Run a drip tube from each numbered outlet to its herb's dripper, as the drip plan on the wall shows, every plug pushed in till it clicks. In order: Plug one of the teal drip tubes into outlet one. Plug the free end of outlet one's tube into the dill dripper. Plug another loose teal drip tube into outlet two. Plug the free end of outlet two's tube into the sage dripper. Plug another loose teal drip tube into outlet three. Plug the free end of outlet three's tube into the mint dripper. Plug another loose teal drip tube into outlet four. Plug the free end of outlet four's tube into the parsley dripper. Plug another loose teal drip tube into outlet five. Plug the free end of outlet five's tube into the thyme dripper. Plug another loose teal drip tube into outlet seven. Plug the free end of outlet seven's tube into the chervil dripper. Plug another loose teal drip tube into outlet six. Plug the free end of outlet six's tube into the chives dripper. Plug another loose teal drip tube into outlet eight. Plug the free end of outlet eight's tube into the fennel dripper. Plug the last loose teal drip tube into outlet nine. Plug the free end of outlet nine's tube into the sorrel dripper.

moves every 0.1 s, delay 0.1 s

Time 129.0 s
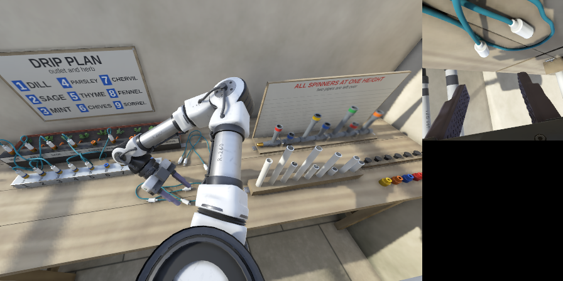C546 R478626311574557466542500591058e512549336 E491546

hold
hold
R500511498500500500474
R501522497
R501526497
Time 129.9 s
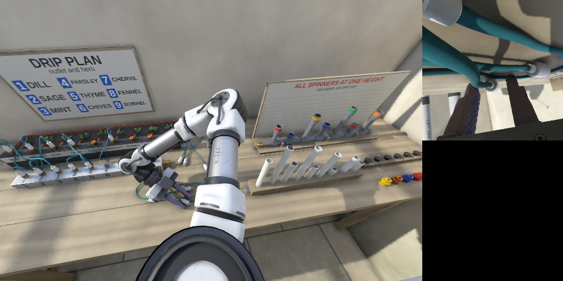C546 R478637310574557466542500591032e510557338 E491546

R500502500
R500502500500500500468
hold
hold
hold
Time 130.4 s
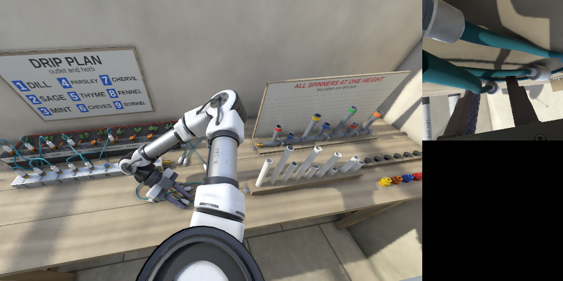C546 R478638310575556465542500591032e510558339 E491546

R500502500501500501500
hold
hold
hold
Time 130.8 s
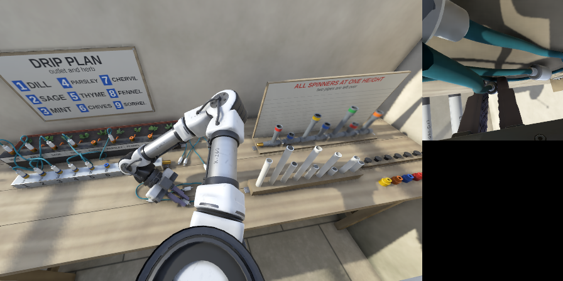C546 R478638310575557466542500591012e510558339 E491546

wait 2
R499488502501501503500
R496473503503503506500e514474492
R487460507507507512500e521462486
R475456513510510518500e526460482
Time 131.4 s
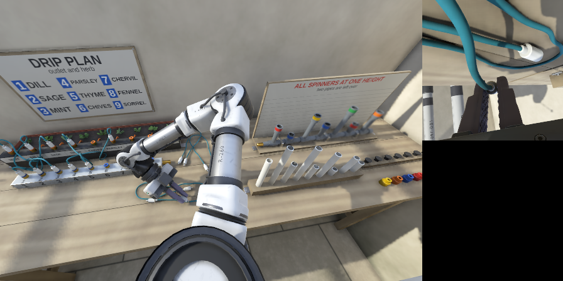C546 R477631311570563465545500589012e513553337 E491546

R463461520514512524500e529475484
R454470524517514527500e528495490
R448482528521516528500e523508495
R444492530524517529500e517516499
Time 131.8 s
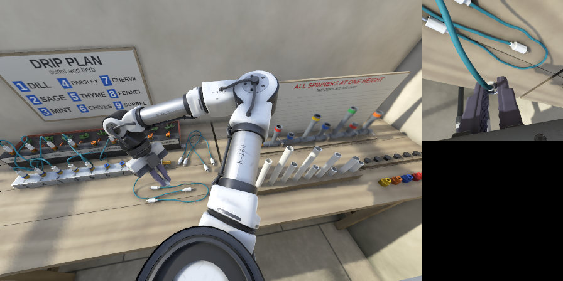C546 R460616320536589473561499579012e524543331 E491546

R441498532526518528500e509511501
R441500532528518527500
R440501533530517524500
R440502532530516522500e476506510
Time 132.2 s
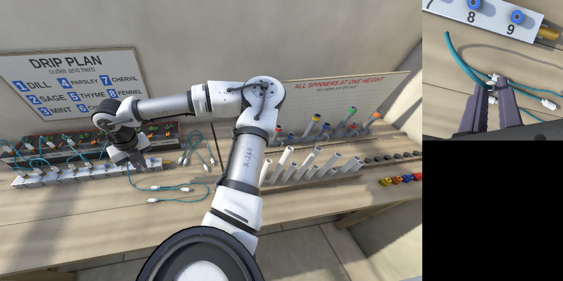C546 R435614334496600507580499561012e527546331 E491546

R441504532528514518500e465516516
R446508529524512515500
R461514521517508510500
R477518511510505505500
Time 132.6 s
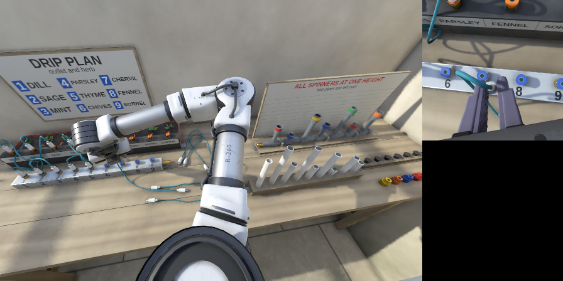C546 R412616347478586545590500544012e513548335 E491546

R490514505505502502500
hold
hold
hold
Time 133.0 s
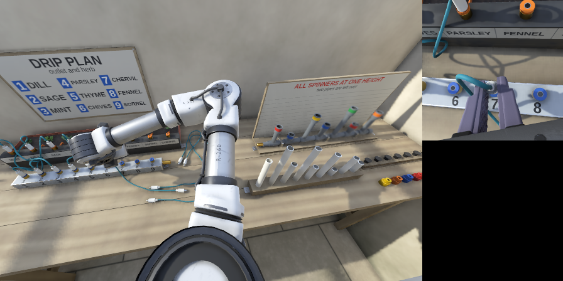C546 R408620349477583551591500542012e507551337 E491546

R500505498
R500509496
R500509497
R500508500
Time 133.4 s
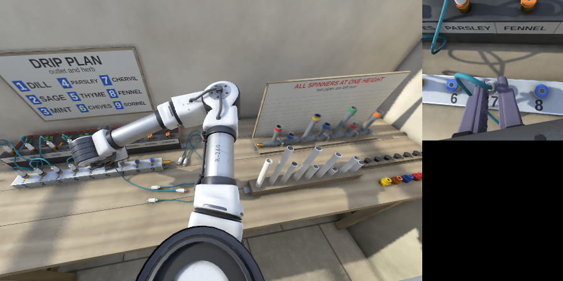C546 R408623347477583551591500542012e506552338 E491546

R500511500
R500514500
R501519499
R501522499
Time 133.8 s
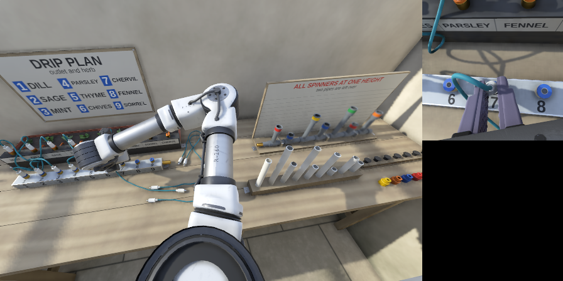C546 R408625348476581553591500542012e505553339 E491546

R501523500
R501521500
R501512499
R501502499
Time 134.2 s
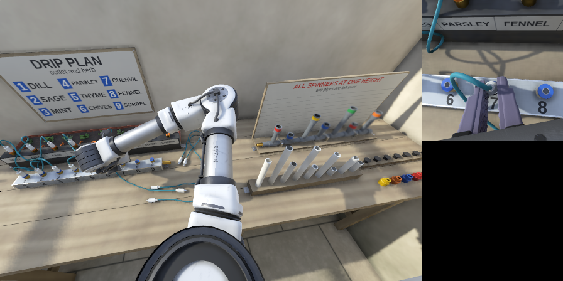C546 R408626348475581554591500542012e505554339 E491546

R501501499
R501500499
hold
hold
R501500499499500500518
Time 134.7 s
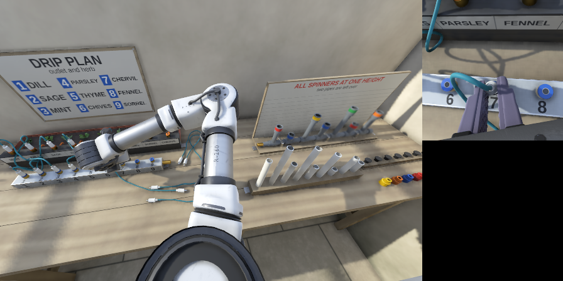C546 R408626348476582551591500542012e506553338 E491546

hold
hold
hold
R501500499
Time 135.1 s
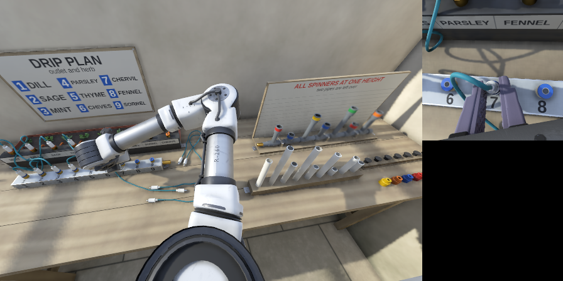C546 R408626348476583551591500542023e506553338 E491546

hold
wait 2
R504487493
R511475485498499499500
R525468481490492494500e530482490
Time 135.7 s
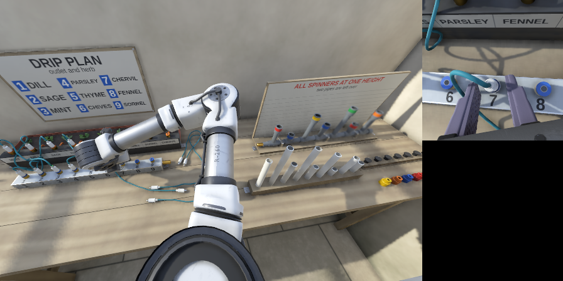C546 R409624346476583551591500542030e507552337 E491546

R538470481481483488500e544487487
R547480481475477483500e543496488
R550490481472474479500e530503492
R550496482473474476500e511507498
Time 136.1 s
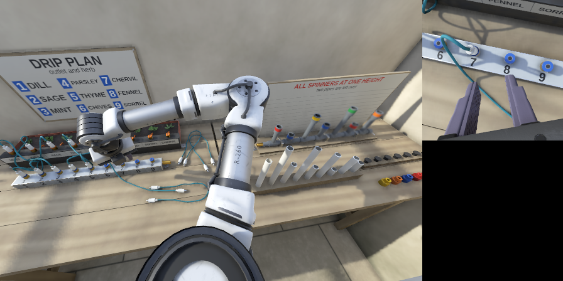C546 R423613338483595526580498559030e522547333 E491546

R548498484475473473500e496502502
R547499485478473470500e484498505
R547500485482473468500
R547503485485474467500
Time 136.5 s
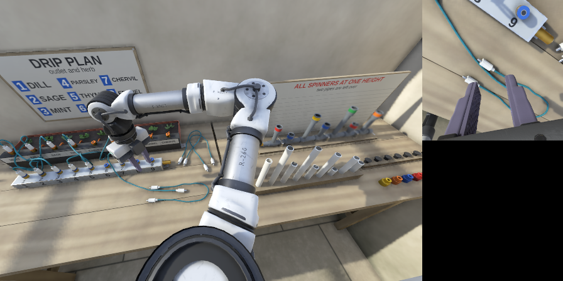C546 R444611331518598490552499586030e523548333 E491546

R548507486488474466500
R547518486492474465500e468498506
R542529487495476467500e460495505
R528531491498483476500e462498504
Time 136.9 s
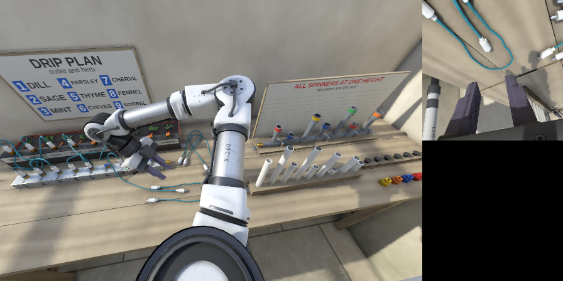C546 R464615325565575490516499599030e512547335 E491546

R514528496500490487500e469499502
R505517499500495495500e481498500
hold
R500501500500500500500
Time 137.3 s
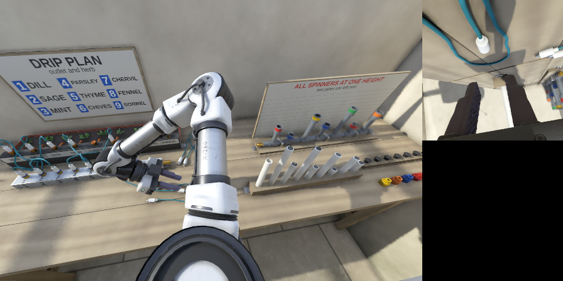C546 R472626322582557502498500600030e499546336 E491546

R500500500
R500502500500501500497
R500511499500502500500
R500521498500504500500
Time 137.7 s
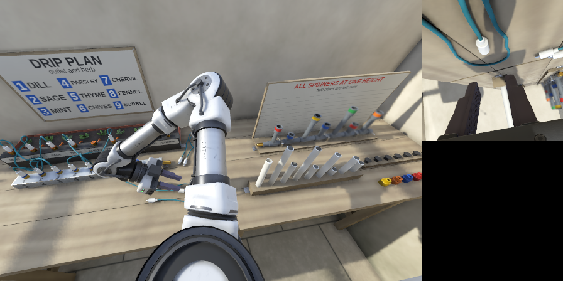C546 R472626322582557502498500600030e499546336 E491546

R500526498500504500500
R500525498500504500500
R500519499
R500512500
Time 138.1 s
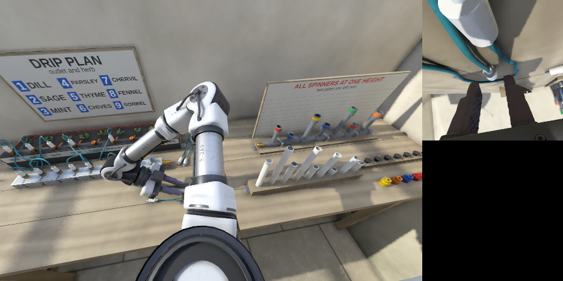C546 R472636322582557497504500600027e497553338 E491546

R500505500
R500504500500500501473
hold
hold
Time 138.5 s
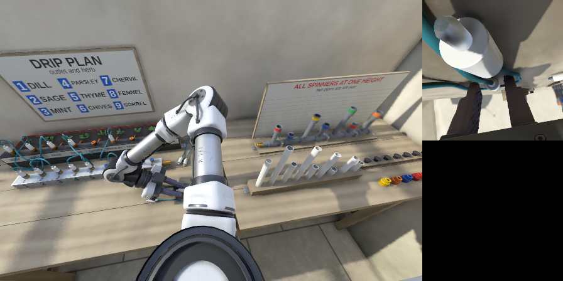C546 R472638322583556496504500600027e496556339 E491546

hold
hold
hold
hold
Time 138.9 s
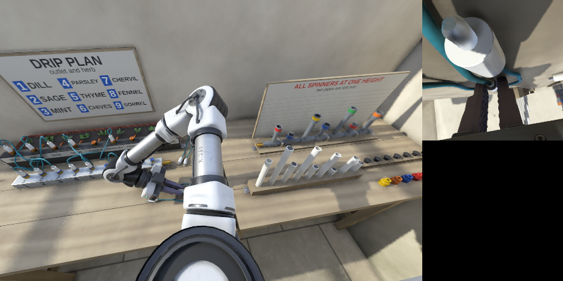C546 R472638322582556496505500600012e496556339 E491546

hold
R500490503500502504500
R499475506501504508500
R496461514502510515500e538464487
R492456522503516522500e550461481
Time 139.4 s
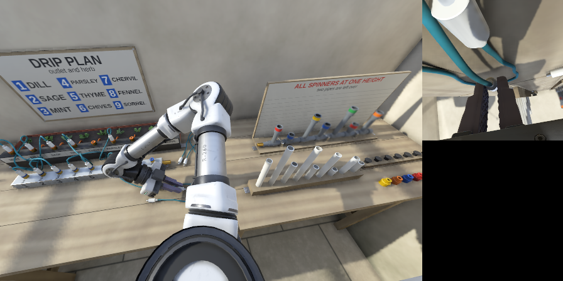C546 R472633323579561494507500600012e501551338 E491546

R490456529506521528500e564480480
R489458533509523531500e566495479
R488463536512524531500e562511481
R486468539515524531500e552516482
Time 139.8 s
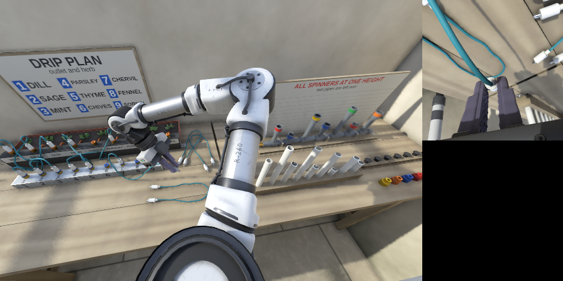C546 R468615334546587483535499594012e526541329 E491546

R484477543518524530500
R483484547521525528500
R481491550523525525500
R480498553525524523500
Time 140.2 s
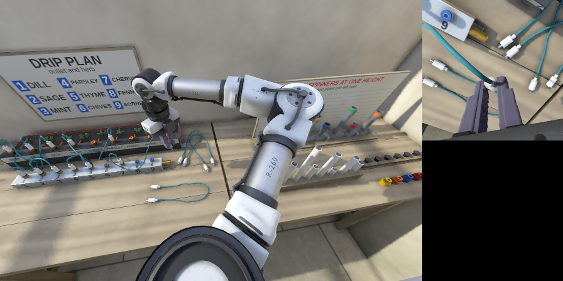C546 R461604352501600500566499575012e544546322 E491546

R479503557527523521500
R480507556526522518500
R486516537519515511500
R493524514511508506500
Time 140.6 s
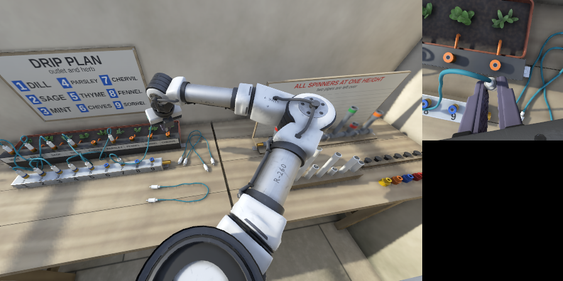C546 R454603373479591535586500551012e549550320 E491546

R498519501505503502500
hold
R499502499500500500500
R499501500
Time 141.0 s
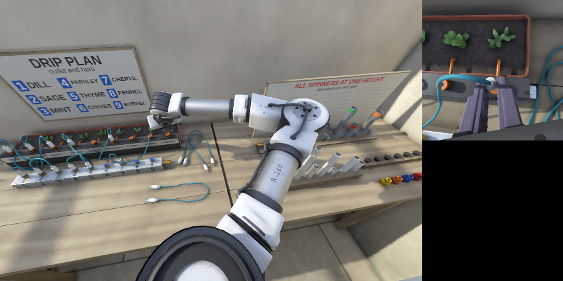C546 R452610379477583550591500542012e549554321 E491546

R500501500
R501504500
R501507499
R501508499
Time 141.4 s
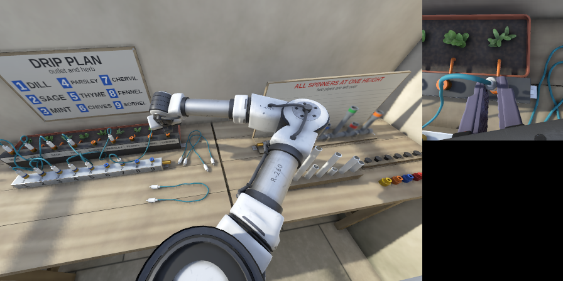C546 R452611379477583550591500542012e549554321 E491546

R500508500
R500511500
R500516500
R500520500
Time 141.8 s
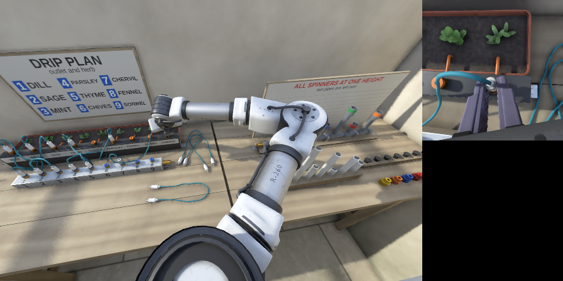C546 R452613379477583551591500542012e550555322 E491546

R500524500
R500524501
hold
R500510501
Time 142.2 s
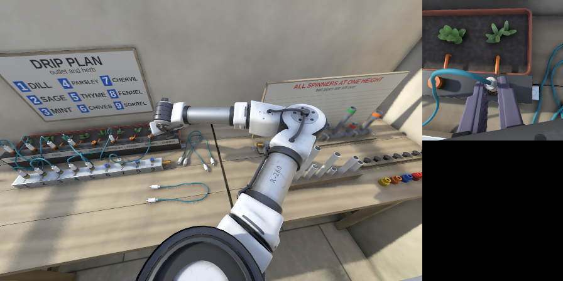C546 R452616380476581553591500542013e550557322 E491546

R500502501
R500500500
hold
hold
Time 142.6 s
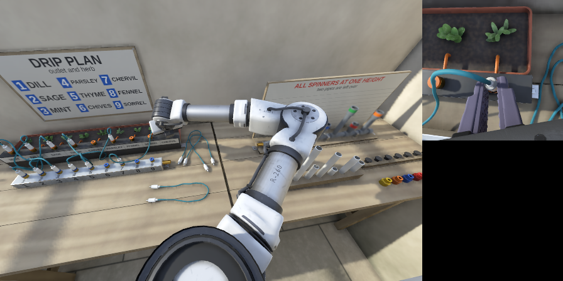C546 R452615379477583551591500542012e550556321 E491546

R500500500499500500518
hold
hold
hold
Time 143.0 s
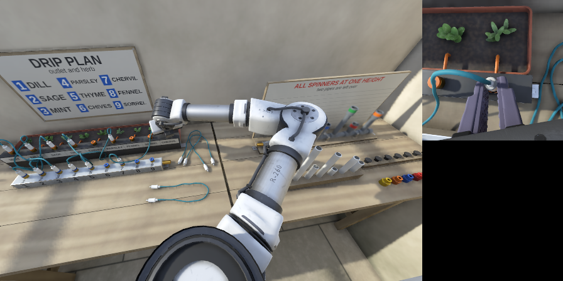C546 R452615379477583550591500542019e550556321 E491546

hold
hold
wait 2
R503487492e503495496
R505474483499502499500e505485492
